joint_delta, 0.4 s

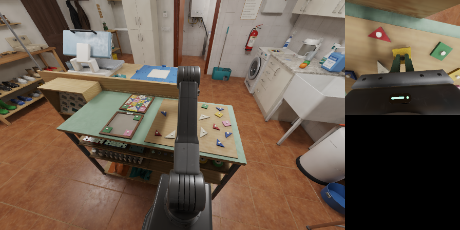R joints -8 64 41 0 74 -7, 765 29 59, 0 0 -100, 26 -97 0, 12. Torso joints 478. Base. Head 11 42. Camera -85 16 666, 73 15 -67, 20 -98 0

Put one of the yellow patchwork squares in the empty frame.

R430450562499488592488 B500500500
